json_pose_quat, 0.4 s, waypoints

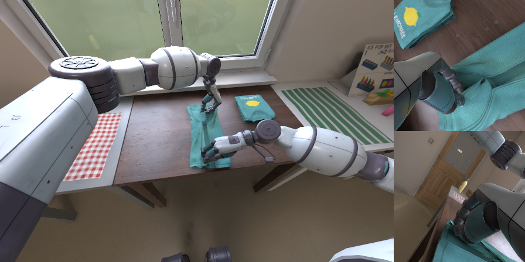R 471 -95 45, 1 54 -84, 0 84 54, 0, tips 22 53 151, 30 70 154, 6 66 152. L 782 -133 36, 1 50 -87, 1 87 50, 0, tips 21 -51 151, 29 -69 154, 6 -67 152. Base. Head -8 52. Camera 228 -11 562, 61 -9 -79, -14 -99 0
{"right": {"position": [0.471, -0.095, 0.045], "rotation": [0.005, 0.002, 0.959, 0.283], "gripper": 0.000, "thumb": [0.022, 0.053, 0.151], "index": [0.030, 0.070, 0.154], "middle": [0.006, 0.066, 0.152]}, "left": {"position": [0.782, -0.133, 0.036], "rotation": [0.002, 0.006, 0.966, 0.259], "gripper": 0.000, "thumb": [0.021, -0.051, 0.151], "index": [0.029, -0.069, 0.154], "middle": [0.006, -0.067, 0.152]}, "base": [0.000, 0.000, 0.000], "head": [-0.140, 0.906]}

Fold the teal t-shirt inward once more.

{"right": {"position": [0.471, -0.098, 0.039], "rotation": [0.004, 0.002, 0.959, 0.282], "thumb": [0.025, 0.074, 0.142], "index": [0.029, 0.054, 0.148], "middle": [0.007, 0.062, 0.150]}, "left": {"thumb": [0.024, -0.074, 0.142], "index": [0.029, -0.052, 0.147], "middle": [0.006, -0.063, 0.150]}, "head": [-0.141, 0.906]}
